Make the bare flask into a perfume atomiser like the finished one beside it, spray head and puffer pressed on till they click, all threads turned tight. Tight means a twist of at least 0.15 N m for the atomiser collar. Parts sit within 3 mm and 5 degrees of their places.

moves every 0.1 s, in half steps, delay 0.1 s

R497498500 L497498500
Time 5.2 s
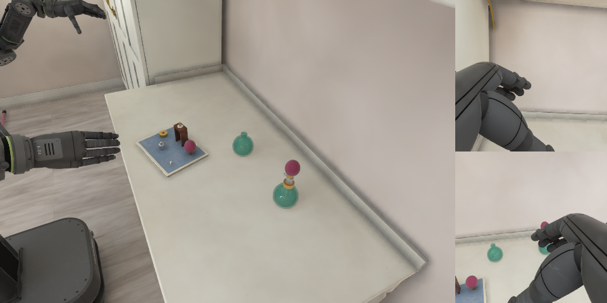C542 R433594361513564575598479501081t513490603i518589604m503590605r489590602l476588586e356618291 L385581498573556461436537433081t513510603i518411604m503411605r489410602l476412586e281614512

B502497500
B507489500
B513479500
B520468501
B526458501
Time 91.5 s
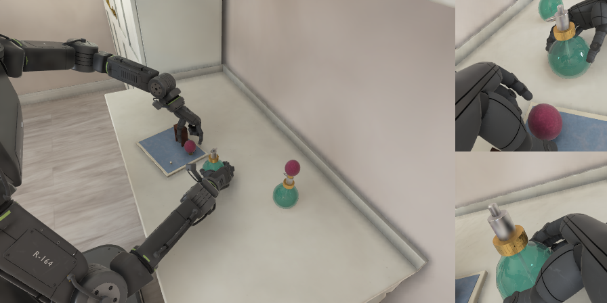C542 R491661411467547582592498539065t513502604i517577606m503580606r490577602l477577591e441639305 L469657438497594466401500510037t513495604i513427605m505464562r492467555l482467550e378602479

hold
hold
Lt500497500i500504500
Lt500495500i500507500
hold
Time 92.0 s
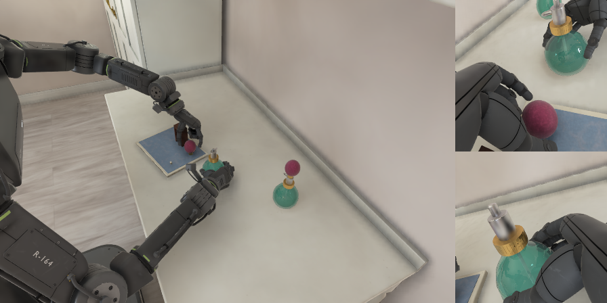C542 R491661411467547582592498539065t513502604i517577606m503581606r490577602l477577591e441639305 L469658437497594466401500510035t513494604i513429605m505464562r492467555l482467550e378603478

Lt500496500i500505500
Lt500496500i500505500
Lt500496500
Lt500496500i500504500
Lt500496500i500504500
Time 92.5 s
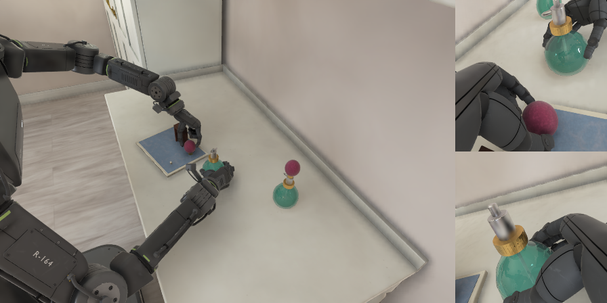C542 R491661411467547582592498539065t513502604i517577606m503580606r490577602l477577591e441639305 L469658437497594466401500510025t513487604i513437605m505464562r492467555l482467550e378603478

Lt500496500i500504500
Lt500499500i500499500
Lt500491499i501508499m500500499l500500499
Lt501482496i502517496m500500497r500500498l500500498
Lt502475493i503525492l501500498
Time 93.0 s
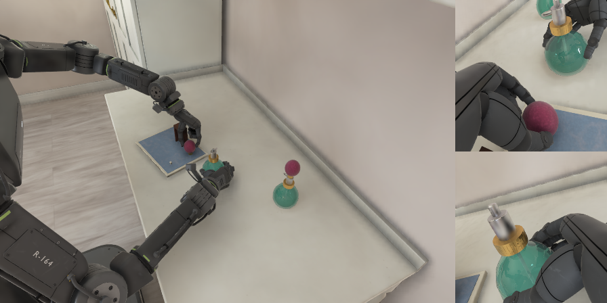C542 R491661411467547582592498539064t513502604i517577606m503581606r490577602l477577591e441639305 L469658437497594466401500510020t513484605i513439605m505464562r492467555l482467550e378603478

Lm500500497r500500497l501500498
Lt502475493i503525492m500500497l501500498
Ri499475498m501486499 Lr500500498
Lm500500497r500500498l500500498
Lr500500498l500500498
hold
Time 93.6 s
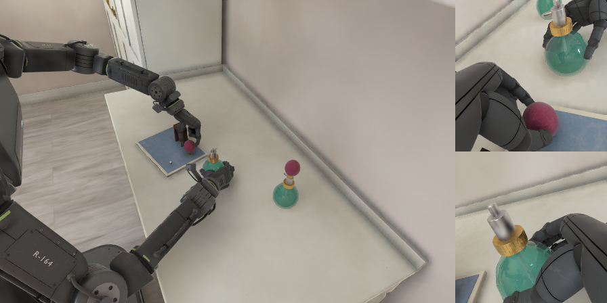C542 R491661411467547582592498539064t513502604i518577606m504581606r490577602l477577591e441639305 L469658437497594466401500510019t513483604i512441605m505463556r492467551l483467546e378603478

L499492498m500500498r500500498l500500498
L499478498
L504454492500494500500
L511434484500484500500t501474492m500499499r499499499l500499499
L521420472500474500500
L533418460500462500500
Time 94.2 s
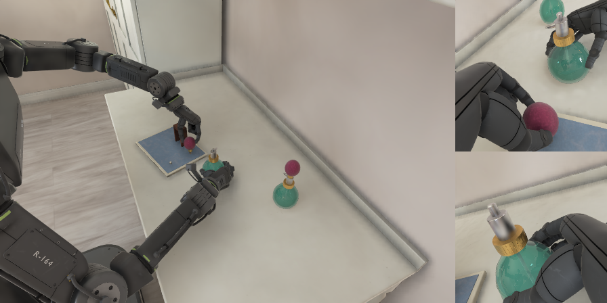C542 R491662411467547582592499539064t513502604i518577606m504581606r490577602l477577591e441639305 L470652436498594466400500507019t513483605i512441605m505463554r492467549l482467544e378601479

L539418453500456500500
L543422447500452500500r500499499l500499499
L543422447500452500500
L542422446499450498500
L542428446499450498500e574474459
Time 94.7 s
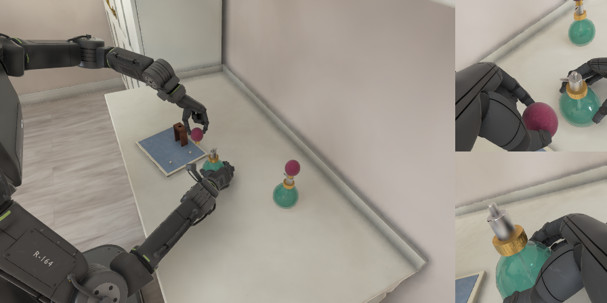C542 R491662411467547582592499539064t513502604i518577606m504581606r490577602l477577591e441639305 L477638428506594467402500481019t512483604i512441605m505463553r491466548l482465543e387598476

L542438446500450500500e579464453
L542458446500452500500e580452450
L541480449500452500500e576452445
L535504456502460499500e563464447
L521526472502474499500e541474464
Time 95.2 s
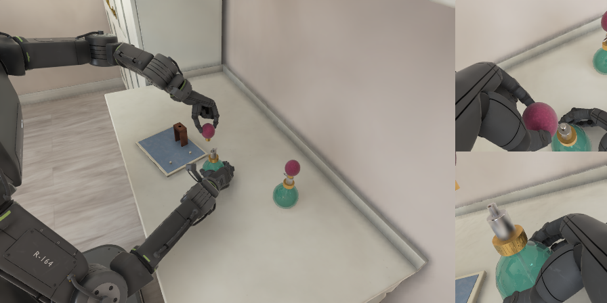C542 R491662411467547582592499539064t513502604i518577606m504581606r490577602l477577591e441639305 L487625417517594471415499448019t512483604i512440605m505463553r492465547l482465542e403590467

L509532486e520484483
L500524497500496500500
hold
hold
hold
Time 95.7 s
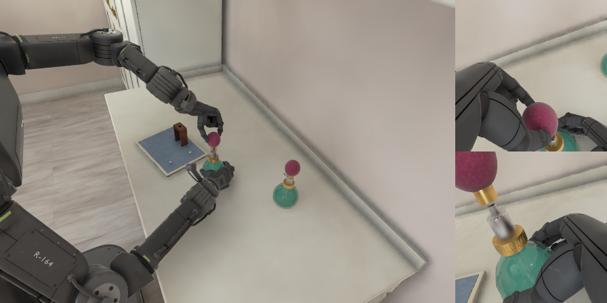C542 R491662411466547582592499539064t513502604i518577606m504581606r490577602l477577591e441639305 L491629413522594474423500436019t512483604i512440605m505463553r492465547l482465542e408587462

L497502500500500497500
L496504501502500496500e498492504
L496510501e498488504
L497510502500500497500e501486502
L498508501e502494499
L498504501e502498499
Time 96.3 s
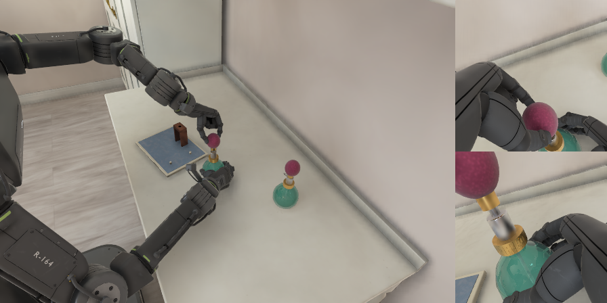C542 R491662411466547582592499539064t513502604i518577606m504581606r490577602l477577591e441639305 L491631413523594475423502436019t512483604i512440605m505463553r492465547l482465542e408585462

Le502498499
hold
hold
hold
hold
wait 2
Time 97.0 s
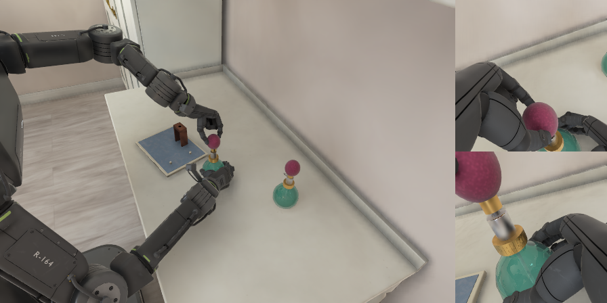C542 R491662411466547582592499539064t513502604i518577606m504581606r490577602l477577591e441639305 L491631413524594475423502436019t512483604i512441605m505463553r492465547l482465542e408585463

L497498502
hold
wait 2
L499506498t503471490i505528489r500499499
Rt503544491i497475498 L499512498t503469489i505530488
L499518498t503468489i505531487
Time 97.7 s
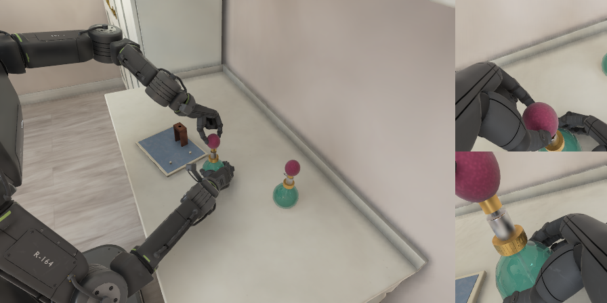C542 R491662411466547582592499539064t513502604i518577606m504581606r490577602l477577591e441639305 L491631413524594475423502436019t512483604i512441605m505463553r492465547l482465542e408585463

L499520498r500499500
L500524500
L500528500t504469488i502531486
L500528500
hold
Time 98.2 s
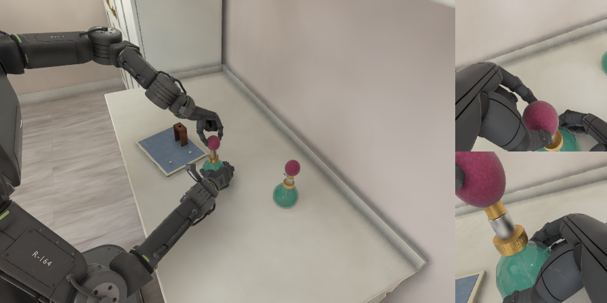C542 R491661411467547582592498539064t513502605i518577606m503581606r490577602l477577591e441639305 L490633413524594474423502436019t512483604i516440605m505463553r492464547l482465542e408586462

L500520500
L500514500
L500506500
L500502500
hold
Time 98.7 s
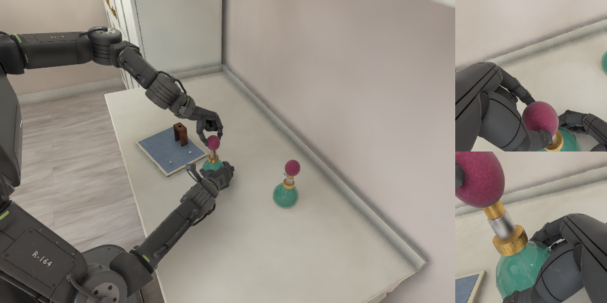C542 R491661411467547582592498539065t513502605i518577606m504581606r490577603l477577591e441639305 L491633413524594474423502436019t513484604i513441605m505463553r492464547l482465542e408586463

Lt503467489i504530488
hold
hold
L499498498
L499494498
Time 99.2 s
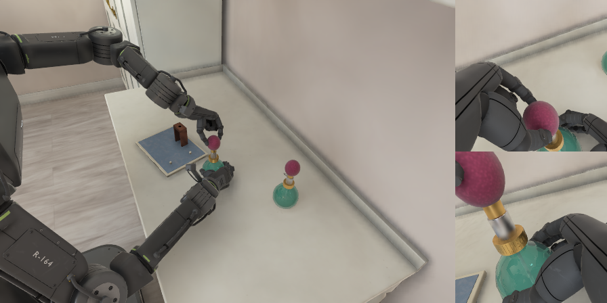C542 R491661411467547582592498539064t514502605i518577606m504581606r490577602l477577591e441639305 L490633413524594474423502436018t513483604i515440605m505463553r492464547l482465542e408586462

hold
L500494500t503470489i502532486
hold
Rt501544490
L497496500
hold
Lt502484496i501517495
Lt501500500i500500501
